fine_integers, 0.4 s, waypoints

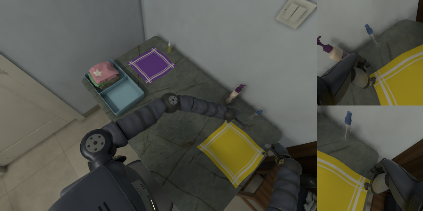R 778 -190 22, -1 10 -99, 99 12 0, 14, tips 15 26 125, 15 67 125, 7 43 75, -10 40 66, -22 39 59. L 746 56 23, 2 -10 -99, -99 -12 0, 14, tips 15 -26 125, 15 -67 125, 6 -43 75, -10 -40 66, -22 -39 60. Base. Camera 208 27 876, 22 38 -90, 84 -54 -2
77795,-18981,2248,-20283,-22933,-1083,1428,1455,2594,12458,1517,6722,12523,655,4320,7459,-998,4045,6594,-2166,3935,5931,74618,5583,2316,22947,-20433,1252,1379,1455,-2648,12470,1534,-6716,12545,635,-4338,7451,-985,-4021,6626,-2165,-3917,6004,0,0,0

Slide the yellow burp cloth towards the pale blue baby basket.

77763,-18957,1164,-20285,-22942,-1084,1321,1466,2598,12381,1505,6745,12522,651,4315,7462,-1007,4047,6525,-2080,3956,5849,74631,5440,1049,22949,-20434,1255,1342,1552,-2639,12470,1505,-6655,12544,630,-4331,7453,-985,-4024,6599,-2146,-3919,6010,0,0,-3
